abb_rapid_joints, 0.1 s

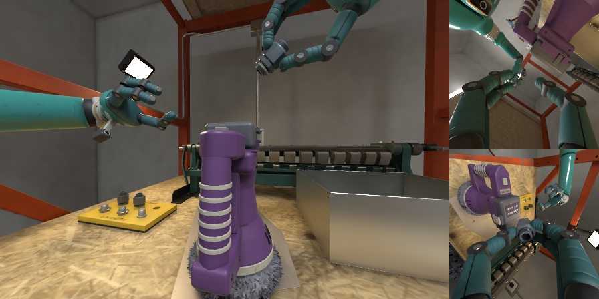R joints 92 76 -42 115 113 -62 -6, 432 -80 1249, 33 70 -63, 13 63 77, 21, tips 0 -19 145, 12 18 146, -12 19 147. L joints 75 54 -46 64 -16 92 40, 484 124 1182, -40 -91 -4, 79 -33 -51, 35, tips 0 27 145, 12 -26 146, -12 -25 146. Torso joints 479. Base. Camera 198 1 1105, 100 1 -1, 1 -100 0
T_ROB_R: MoveAbsJ [92.1,76.3,-42.5,115.4,112.6,-62.4,-5.5], vmax, fine, tool0;
T_ROB_R: g_MoveTo 21.2;
T_ROB_R: Set_thumb [0.0,-19.4,144.9];
T_ROB_R: Set_index [11.5,18.4,146.5];
T_ROB_R: Set_middle [-11.5,19.4,146.5];
T_ROB_L: MoveAbsJ [74.9,53.9,-46.2,64.0,-16.2,92.3,40.5], vmax, fine, tool0;
T_ROB_L: g_MoveTo 34.9;
T_ROB_L: Set_thumb [0.0,26.7,145.3];
T_ROB_L: Set_index [11.5,-25.6,146.3];
T_ROB_L: Set_middle [-11.5,-25.0,146.4];
Set_torso [479.1];
Set_base [0.0,0.0,0.0];

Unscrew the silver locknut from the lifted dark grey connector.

T_ROB_R: MoveAbsJ [86.7,74.3,-39.4,121.4,105.0,-51.5,-23.8], vmax, fine, tool0;
T_ROB_R: g_MoveTo 6.2;
T_ROB_R: Set_thumb [0.0,6.2,132.6];
T_ROB_R: Set_index [11.5,-1.6,138.8];
T_ROB_R: Set_middle [-11.5,-0.9,138.3];
T_ROB_L: MoveAbsJ [70.8,53.7,-44.6,71.1,-8.2,85.4,47.8], vmax, fine, tool0;
T_ROB_L: g_MoveTo 34.7;
T_ROB_L: Set_thumb [0.0,27.0,145.3];
T_ROB_L: Set_index [11.5,-25.8,146.3];
T_ROB_L: Set_middle [-11.5,-24.7,145.8];
Set_base [0.0,0.2,0.0];
